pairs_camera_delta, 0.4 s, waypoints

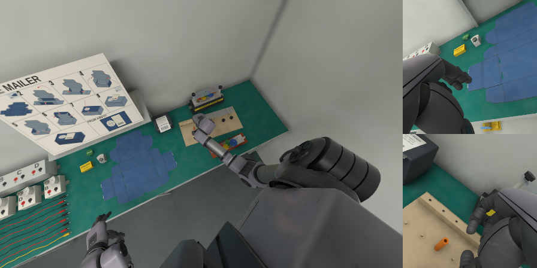R -28 -61 926, -2 33 94, -42 -86 29, 12, tips 16 28 109, 23 66 110, 5 44 74, -11 40 66, -27 38 59. L -397 417 614, 0 36 93, 74 62 -24, 96, tips 15 12 123, 26 -105 124, 5 -106 125, -16 -106 122, -40 -102 103. Base. Camera 1729, 0 -36 -93

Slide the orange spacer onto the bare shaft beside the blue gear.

R: position x=-24 y=-2 z=+20 rotation rx=+0.5 ry=+0.0 rz=+0.0 thumb thumb_x=+0 thumb_y=+0 thumb_z=+0 index index_x=+0 index_y=+0 index_z=+0 middle middle_x=+0 middle_y=+0 middle_z=-1 ring ring_x=+0 ring_y=+0 ring_z=+0 little little_x=+0 little_y=+0 little_z=-1 | L: position x=+0 y=+0 z=+0 rotation rx=+0.1 ry=+0.1 rz=+0.0
